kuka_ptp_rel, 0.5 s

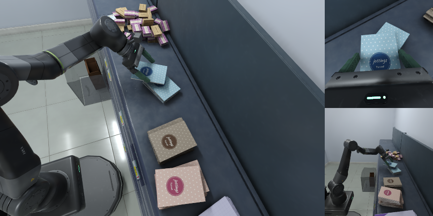R joints -47 37 70 -49 69 93, 618 302 77, 62 -36 -70, -49 -87 1, 104. Torso joints 485. Camera 461 -122 603, 25 39 -89, 93 -35 11

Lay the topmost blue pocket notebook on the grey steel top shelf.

PTP_REL {A1 -1.69, A2 -5.09, A3 9.05, A4 -0.97, A5 -15.30, A6 -9.54}
GRIP(100.4)
